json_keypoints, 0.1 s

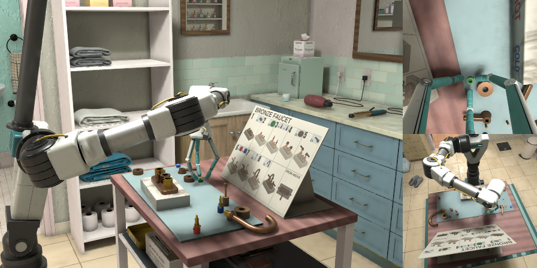R 618 3 32, 0 0 -100, -75 66 0, 32, tips 0 -23 200, 19 11 199, -20 11 199. Base. Camera -34 -1403 581, 41 88 -25, 91 -42 -1
{"arm": {"points": [617.1, 2.2, 151.7, 637.1, -14.5, 31.7, 598.3, 19.8, 31.7], "thumb": [0.0, -22.7, 199.6], "index": [18.7, 10.6, 199.3], "middle": [-19.7, 11.4, 199.3]}, "base": [0.0, 0.0, 0.000]}

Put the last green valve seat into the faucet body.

{"arm": {"points": [616.6, 1.4, 141.2, 636.5, -15.3, 21.2, 597.7, 19.0, 21.2], "thumb": [0.0, -22.7, 199.5], "index": [18.5, 10.6, 198.9], "middle": [-19.7, 11.5, 199.3]}, "base": [0.0, 0.2, 0.000]}
